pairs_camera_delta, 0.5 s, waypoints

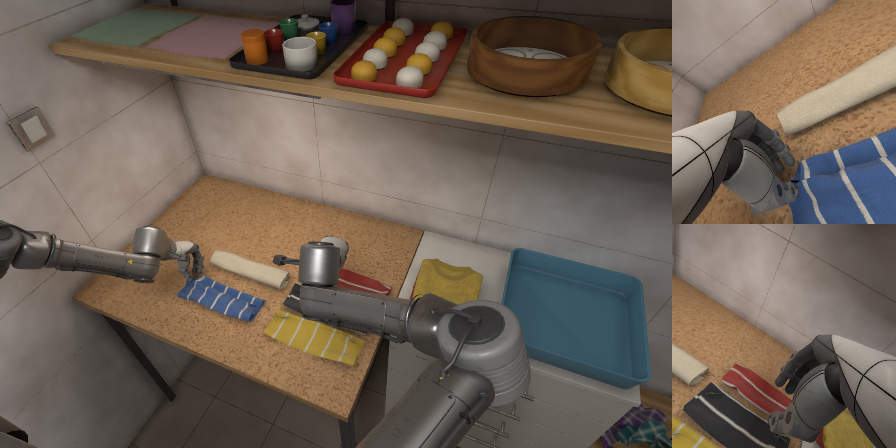R -25 113 1001, -6 61 79, 31 -74 60, 32, tips 15 26 134, 25 75 135, 6 74 135, -11 43 71. L -443 154 1278, 2 81 58, -23 57 -79, 20, tips 15 -32 134, 26 -68 135, 7 -69 135, -11 -44 71. Base. Camera 1806, -5 -72 -69

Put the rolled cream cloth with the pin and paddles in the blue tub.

R: position x=+0 y=+0 z=+0 grip=+1 thumb thumb_x=+0 thumb_y=+0 thumb_z=+0 index index_x=+0 index_y=+0 index_z=+0 middle middle_x=+0 middle_y=+1 middle_z=+0 ring ring_x=+0 ring_y=+0 ring_z=-1 | L: position x=+1 y=-3 z=+3 rotation rx=+0.0 ry=-0.1 rz=+0.0 grip=+2 thumb thumb_x=+0 thumb_y=+0 thumb_z=+0 index index_x=-1 index_y=-2 index_z=+0 middle middle_x=+0 middle_y=-1 middle_z=+0 ring ring_x=+0 ring_y=+0 ring_z=+1 | base forward=+0 left=+0 turn_left=+0.0
